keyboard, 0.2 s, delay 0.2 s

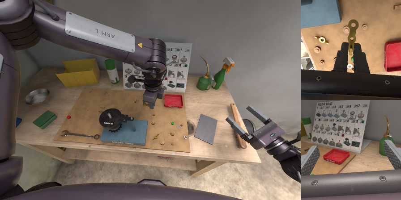R 357 408 257, -44 0 90, 90 0 44, 110. L 9 459 342, 0 100 0, 32 0 95, 9. Base. Camera 622, 0 78 63, 100 0 0

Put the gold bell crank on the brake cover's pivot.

L> a22 r11 s20 e16 x3
